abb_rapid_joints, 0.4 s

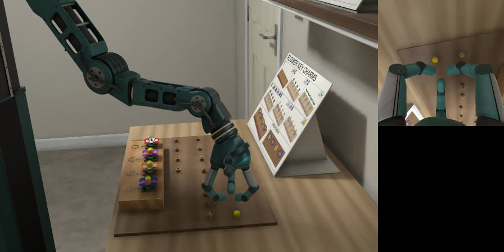R joints 12 29 57 -11 -48 -162, 586 -121 50, -1 1 -100, -91 42 1, 24, tips 0 -20 136, 18 10 137, -18 10 136. Torso joints 784. Base. Camera 707 -1031 592, -21 91 -36, 98 21 -5
MoveAbsJ [11.7,28.8,57.1,-11.3,-47.7,-162.1], vmax, fine, tool0;
g_MoveTo 23.9;
Set_thumb [0.0,-20.2,136.5];
Set_index [17.6,10.1,136.6];
Set_middle [-17.6,10.2,136.4];
Set_torso [783.8];
Set_base [0.0,0.0,0.0];

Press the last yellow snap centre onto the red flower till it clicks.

MoveAbsJ [12.9,34.0,43.7,-10.0,-38.6,-164.6], vmax, fine, tool0;
g_MoveTo 24.0;
Set_thumb [0.0,-20.0,136.4];
Set_index [17.3,10.4,136.7];
Set_middle [-18.2,10.6,136.4];
